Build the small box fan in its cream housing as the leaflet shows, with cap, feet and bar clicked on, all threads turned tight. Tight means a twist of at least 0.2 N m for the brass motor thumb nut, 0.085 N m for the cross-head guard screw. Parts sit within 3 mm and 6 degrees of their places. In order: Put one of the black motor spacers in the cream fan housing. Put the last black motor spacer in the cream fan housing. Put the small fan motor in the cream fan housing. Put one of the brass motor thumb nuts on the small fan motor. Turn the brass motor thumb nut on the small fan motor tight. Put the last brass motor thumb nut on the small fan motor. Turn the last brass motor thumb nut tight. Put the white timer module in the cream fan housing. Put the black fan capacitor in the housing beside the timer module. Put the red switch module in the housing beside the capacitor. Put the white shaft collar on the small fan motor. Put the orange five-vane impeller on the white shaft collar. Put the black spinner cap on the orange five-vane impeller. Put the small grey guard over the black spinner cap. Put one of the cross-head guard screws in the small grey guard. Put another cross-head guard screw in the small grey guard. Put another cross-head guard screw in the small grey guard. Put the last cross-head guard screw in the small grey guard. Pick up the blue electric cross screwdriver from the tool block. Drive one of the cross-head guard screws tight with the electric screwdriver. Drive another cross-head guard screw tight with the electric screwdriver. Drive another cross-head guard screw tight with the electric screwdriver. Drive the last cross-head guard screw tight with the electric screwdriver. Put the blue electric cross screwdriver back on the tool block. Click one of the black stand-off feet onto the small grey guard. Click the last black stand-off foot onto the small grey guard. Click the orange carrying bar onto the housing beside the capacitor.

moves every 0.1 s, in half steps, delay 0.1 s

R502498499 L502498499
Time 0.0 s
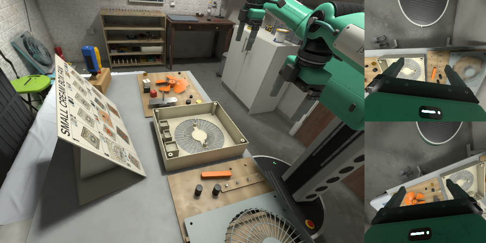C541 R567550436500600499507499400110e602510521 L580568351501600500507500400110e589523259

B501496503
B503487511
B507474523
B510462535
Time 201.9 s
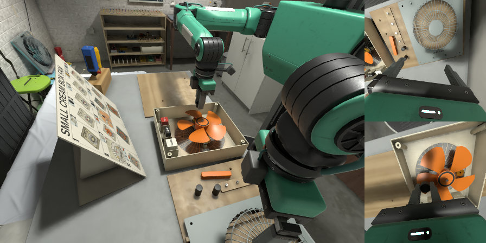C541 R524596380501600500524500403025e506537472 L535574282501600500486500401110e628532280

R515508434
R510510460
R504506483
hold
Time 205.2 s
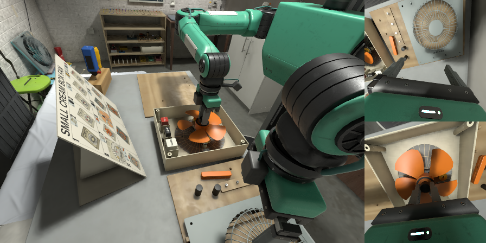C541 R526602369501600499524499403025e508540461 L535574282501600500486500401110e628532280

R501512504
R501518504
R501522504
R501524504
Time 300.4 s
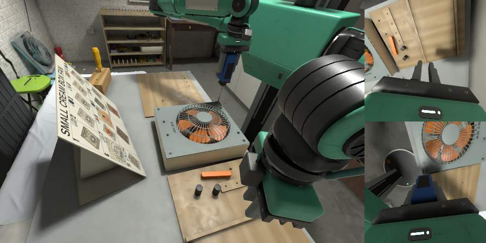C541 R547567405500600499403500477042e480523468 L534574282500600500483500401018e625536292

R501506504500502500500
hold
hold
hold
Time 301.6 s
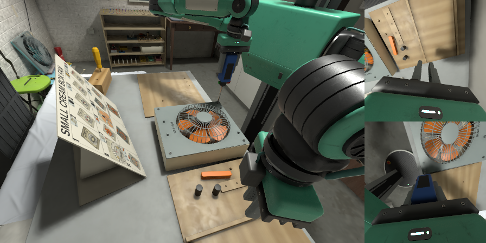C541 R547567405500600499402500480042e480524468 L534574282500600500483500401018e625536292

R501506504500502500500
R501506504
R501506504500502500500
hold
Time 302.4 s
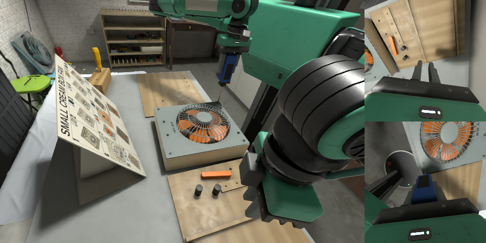C541 R547568405500600498402500481042e480524469 L534574282500600500483500401018e625536292

hold
R501506504
R501506504500502500500
hold
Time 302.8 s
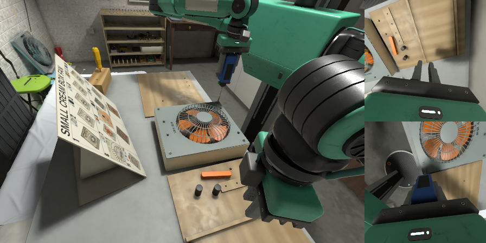C541 R547568405500600498402500483042e480524468 L534574282500600500483500401018e625536292

hold
hold
R500504504500502500500
hold
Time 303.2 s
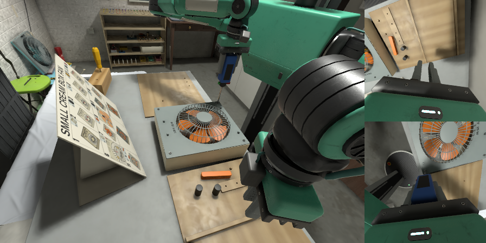C541 R547568405500600498401500483042e480524468 L534574282500600500483500401018e625536292

hold
R501506502
R501498502500500500500
hold
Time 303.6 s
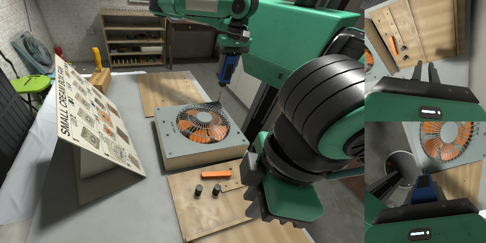C541 R548568405500600498402500481042e480524468 L534574282500600500483500401018e625536292

hold
hold
hold
R500496504500500500500
R499492503500498500500
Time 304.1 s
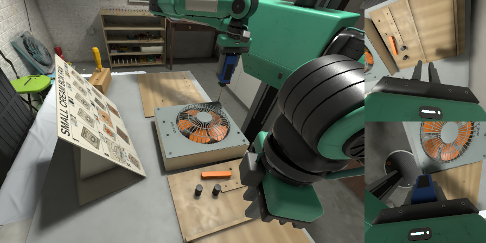C541 R547568405500600499402500481042e480524468 L534574281500600500483500401018e625536292

R490482506500498500500
R474470510
R441474519
R411484525500502500500
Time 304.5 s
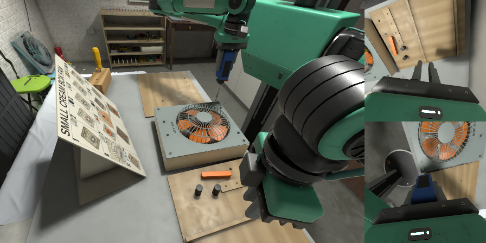C541 R541564407500600499402500480042e479523475 L534574281500600500483501401018e625536292

R391492530500504500500
R387494530
R387494530498502501500
R389496529500504500500
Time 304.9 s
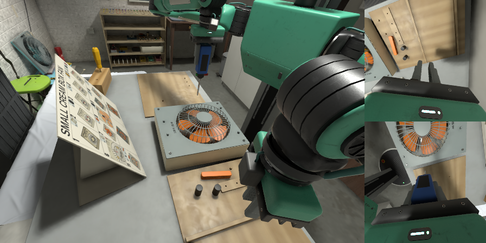C541 R518563413501600498402500482042e477528495 L534574282500600500483500401018e625536292

R389496529
R389496529501502502500
R389496529499502503500e508506553
R389498529498504501500e508506548
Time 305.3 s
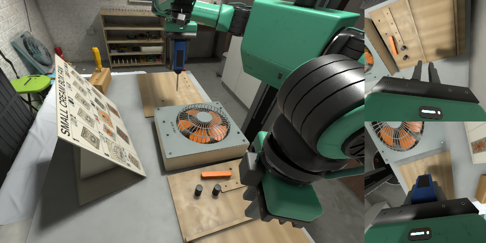C541 R494563419501600499401500484042e478531509 L534574282500600500483500401018e625536292

R389496529500504500500e507504534
R388498527
R388498527501502502500
R388498527499504503500
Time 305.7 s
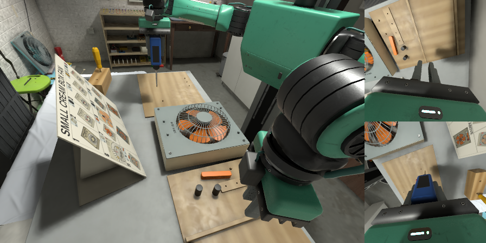C541 R471563425501600499401501486042e480532516 L534574282500600500483500401018e625536292

R386496528
R386496528501504502500
R388498527
R387498525501502502500
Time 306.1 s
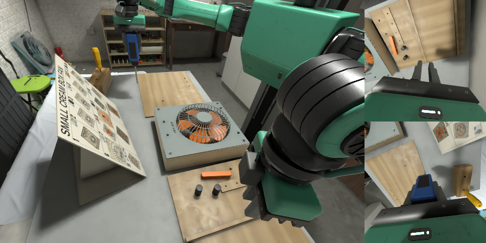C541 R447564431501600499401501489042e480533516 L534574282500600500483500401018e625536292

R387498525499502503500
R387498525499504503500
R388498527501504502500
R389498525
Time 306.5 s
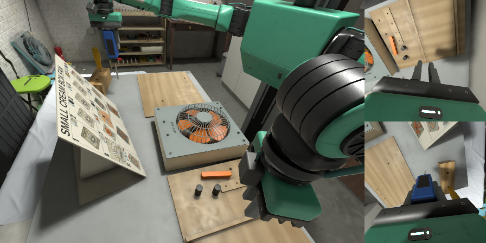C541 R423565437502600498400501491042e478532510 L534574282500600500483500401018e625536292

R391502524501502502500
R399504521
R423506518499502503500
R452506510500502504500
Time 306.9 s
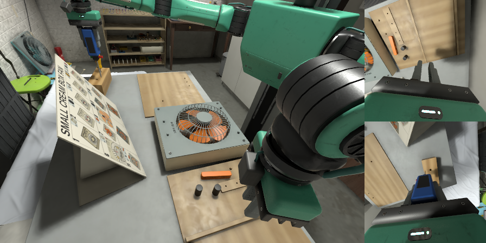C541 R403567443502600498400502493042e477530497 L534574282501600500483500401018e625536292

R480502504
R495498498501500502500
hold
hold
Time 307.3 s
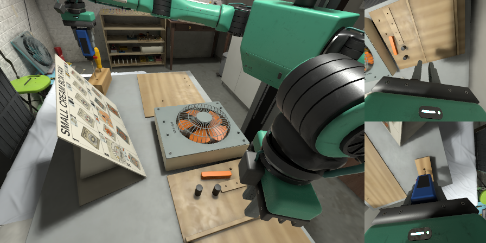C541 R399568443501600498400501493042e477530494 L534574282500600500483500401018e626536292

hold
hold
R506494498
R507494497
hold
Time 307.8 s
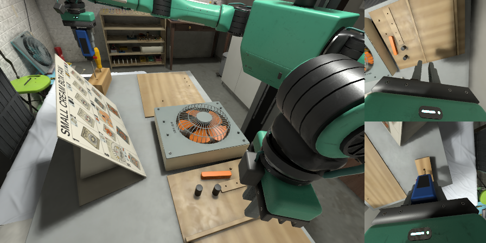C541 R400568443501600498400501493042e477530494 L534574282500600500483500401018e626536292

hold
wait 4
R504496499
R506500498
R507504497500498500500
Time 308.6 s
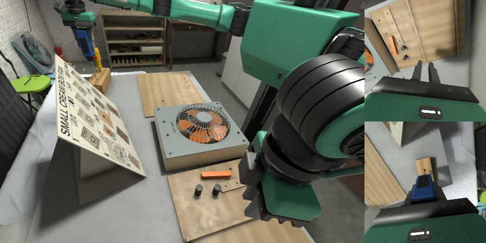C541 R400568442501600498400501493042e477530494 L534574282500600500483500401018e626536292

R506504500
R504504500
R503504501
R504504500
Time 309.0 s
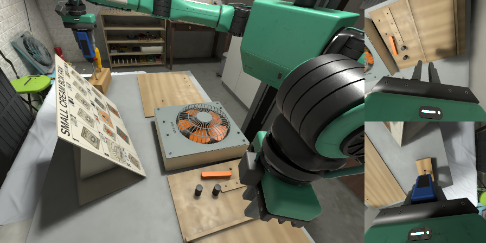C541 R400570442501600498400501492042e476531495 L534574282500600500483500401018e626536292

R504504500
R504502500
R503500501
hold
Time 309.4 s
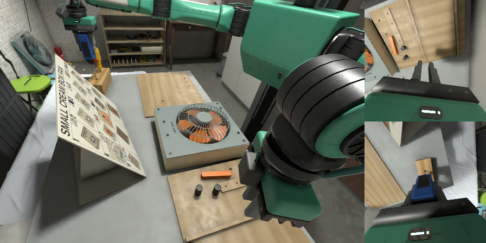C541 R400572442501600498400501492042e476532495 L534574282500600500483500401018e626536292

R504496500
hold
hold
hold
R504514500
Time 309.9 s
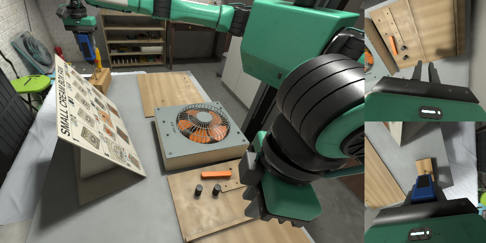C541 R400572442501600498400501492042e476532495 L534574282500600500483500401018e626536292

R504532500
R503546501
R503546501
R504542500
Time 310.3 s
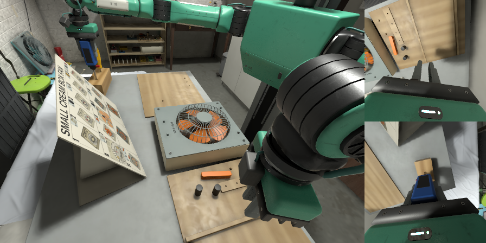C541 R400581442501600498400501492042e476536496 L534574282500600500483500401018e625536292

R504532500
R504516500
hold
hold
